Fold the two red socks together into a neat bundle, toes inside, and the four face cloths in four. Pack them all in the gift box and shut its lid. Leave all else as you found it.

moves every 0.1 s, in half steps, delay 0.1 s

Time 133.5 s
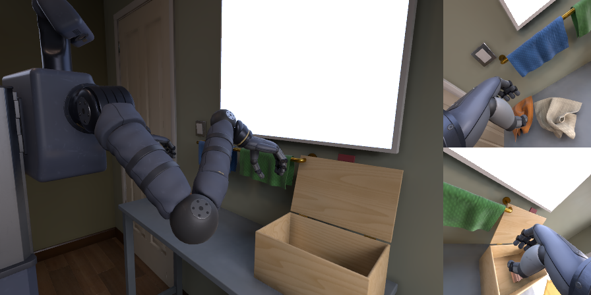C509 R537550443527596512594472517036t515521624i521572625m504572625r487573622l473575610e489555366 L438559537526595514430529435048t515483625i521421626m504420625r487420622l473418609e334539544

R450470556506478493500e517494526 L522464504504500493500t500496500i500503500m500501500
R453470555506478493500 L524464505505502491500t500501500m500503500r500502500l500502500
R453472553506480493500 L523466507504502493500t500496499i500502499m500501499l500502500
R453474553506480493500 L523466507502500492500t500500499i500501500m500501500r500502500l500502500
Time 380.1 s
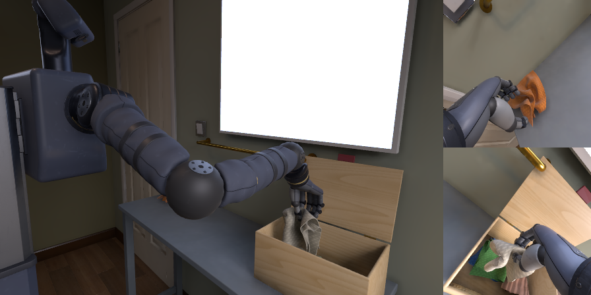C509 R559579425500600500570500571004t511541622i521560624m505560625r487557622l472558609e491534348 L424590571506600504414507449051t515487625i521420625m504420625r487419621l472418609e326513550

R479460479498500501500
R477462479497500503500
R473464478
R474468476
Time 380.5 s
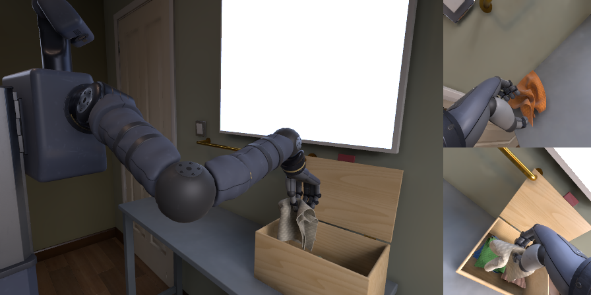C509 R554570421499600499570502571004t511541622i521560624m505560625r487557622l472558609e487534344 L424590571506600504414507449051t515487625i521420625m504420625r487419621l472418609e326513550

R474476476497500503500
R472482475
R470486474497500503500
R469490472497500503500
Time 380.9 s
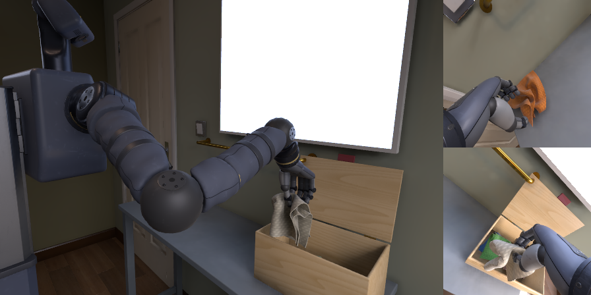C509 R547564414497600497570504571004t511541622i521560624m505560625r487557622l472558609e481538341 L424590571506600504414507449051t515487625i521420625m504420625r487419621l472418609e326513550

R467490470497500503500t505513495e473508484
R467492470497500503500
R469494472496500505500
R470498474496500505500
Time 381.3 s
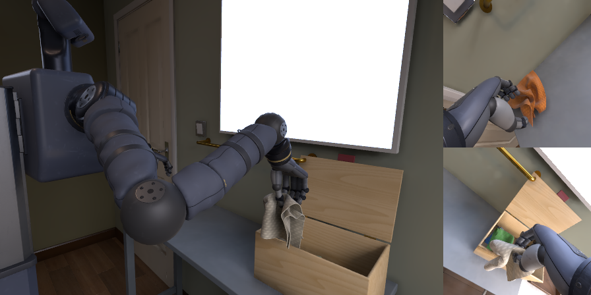C509 R541563408496600496570506571004t511541622i521560624m505560625r487557622l472558609e476540339 L424590571506600504414507449051t515487625i521420625m504420625r487419621l472418609e326513550

R472502475495500503500
R472508473495500503500
R474514476496500505500
R475520478496500505500
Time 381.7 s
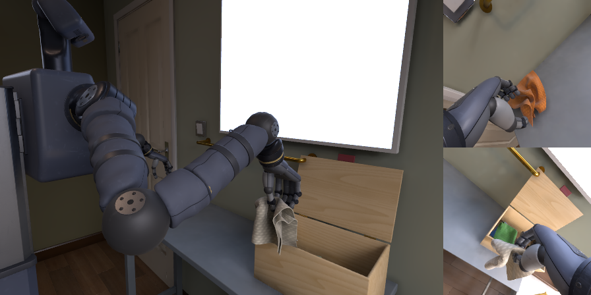C509 R534564402493599493570510571004t511540622i521560624m505560625r487557622l472558609e470543336 L424590571506600504414507449051t515487625i521420625m504420625r487419621l472418609e326513550

R484520485495500503500
R493522494495500503500
R498524499496500505500
R502524501i499492498
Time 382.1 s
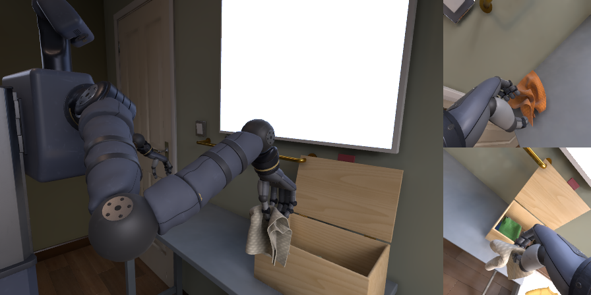C509 R531569400490599490569514571004t511540622i521559624m505560624r487557622l472558609e466545335 L424590571506600504414507449051t515487625i521420625m504420625r487419621l472418609e326513550

R501522502497500503500
R501520502
R501512502t505514495i500492497l500499500
hold
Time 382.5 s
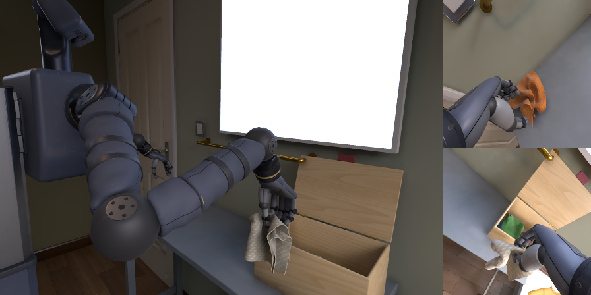C509 R531573400488599488569517570004t511540622i521559625m505560624r487557622l472558609e467545336 L424590571506600504414507449051t515487625i521420625m504420625r487419621l472418609e326513550

R500500500
hold
hold
hold
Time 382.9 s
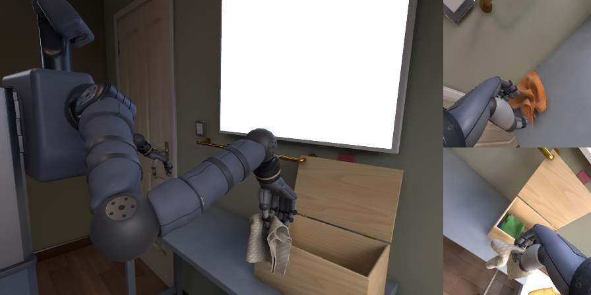C509 R532574400488599488569517570004t512540622i521559625m505560624r487557622l472557609e467545336 L424590571506600504414507449051t515487625i521420625m504420625r487419621l472418609e326513550

hold
hold
hold
hold
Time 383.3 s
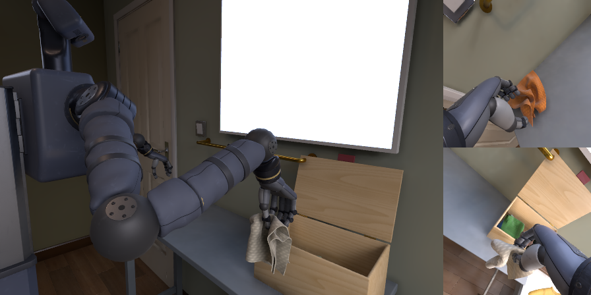C509 R532573400488599488569517570004t512540622i521559625m505560624r487557622l472557609e467545336 L424590571506600504414507449051t515487625i521420625m504420625r487419621l472418609e326513550

hold
hold
hold
hold
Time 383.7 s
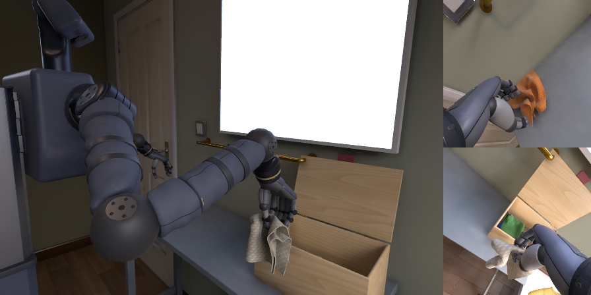C509 R532574400488599488569517570004t512540622i521559625m505560624r487557622l472557609e467545336 L424590571506600504414507449051t515487625i521420625m504420625r487419621l472418609e326513550

hold
hold
hold
hold
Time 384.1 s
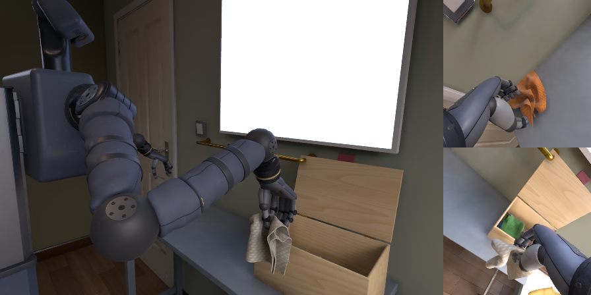C509 R532574400488599488569517570004t512540622i521559625m505560624r487557622l472557609e467545336 L424590571506600504414507449051t515487625i521420625m504420625r487419621l472418609e326513550

hold
Re500508506
Re497524516
Re498532522
